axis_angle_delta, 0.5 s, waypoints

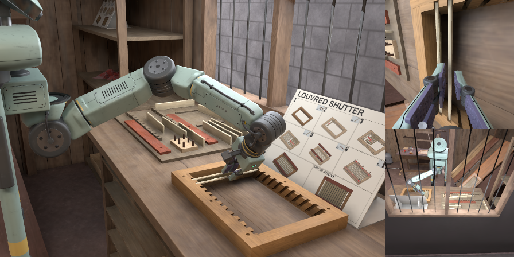R 708 -218 54, 2 64 -77, -1 -77 -64, 14. Base. Camera 121 -1072 541, 44 84 -32, 89 -46 1

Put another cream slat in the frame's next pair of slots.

position: -0.1 7.8 4.8; rotation: -0.41 -0.05 0.91 16.4; gripper: 2.3
base: 0.0 0.0 0.0
